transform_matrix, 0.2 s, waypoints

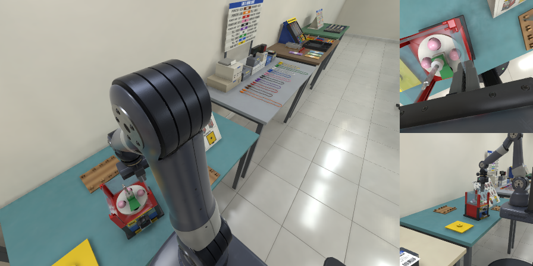R 384 -9 989, 0 0 -100, -21 -98 0, 3. Base. Camera -5 92 1560, 47 -54 -70, -75 -66 0
matrix: 0.977 -0.211 0.004 0.384 -0.211 -0.977 -0.004 -0.009 0.004 0.003 -1.000 0.989; gripper: 0.003
base: 0.000 0.000 0.000

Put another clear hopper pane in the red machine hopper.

matrix: 0.977 -0.213 0.006 0.385 -0.213 -0.977 -0.003 -0.008 0.006 0.001 -1.000 0.975; gripper: 0.000
